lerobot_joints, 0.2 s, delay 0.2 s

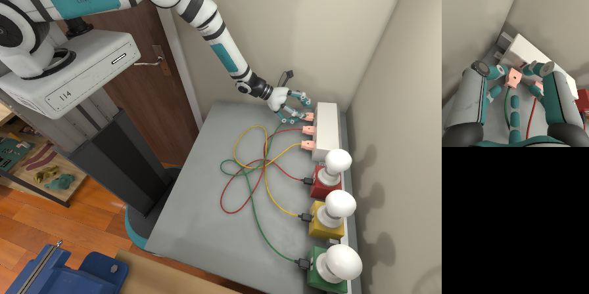R joints -47 83 72 47 -42 88, 659 454 59, 85 18 -49, 5 -96 -27, 57, tips 0 -35 147, 34 -11 146, 21 28 147, -24 30 146, -36 -11 147. Torso joints 864. Camera 743 -192 633, -40 48 -78, 86 48 -15
{"j1.pos": -46.6, "j2.pos": 83.0, "j3.pos": 72.5, "j4.pos": 47.4, "j5.pos": -42.3, "j6.pos": 88.0, "grip.pos": 36, "thumb_x.pos": 0.0, "thumb_y.pos": -35.4, "thumb_z.pos": 146.8, "index_x.pos": 33.6, "index_y.pos": -10.8, "index_z.pos": 146.4, "middle_x.pos": 21.1, "middle_y.pos": 28.4, "middle_z.pos": 146.7, "ring_x.pos": -23.5, "ring_y.pos": 30.4, "ring_z.pos": 146.3, "little_x.pos": -36.0, "little_y.pos": -11.0, "little_z.pos": 146.7, "t1.pos": 863.8}

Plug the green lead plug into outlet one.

{"j1.pos": -46.7, "j2.pos": 83.9, "j3.pos": 72.1, "j4.pos": 47.2, "j5.pos": -42.8, "j6.pos": 88.4, "grip.pos": 27, "thumb_x.pos": 0.0, "thumb_y.pos": -27.3, "thumb_z.pos": 146.8, "index_x.pos": 27.6, "index_y.pos": -9.5, "index_z.pos": 146.6, "middle_x.pos": 16.4, "middle_y.pos": 22.2, "middle_z.pos": 146.7, "ring_x.pos": -17.6, "ring_y.pos": 24.4, "ring_z.pos": 146.4, "little_x.pos": -28.1, "little_y.pos": -9.2, "little_z.pos": 146.5, "t1.pos": 863.8}
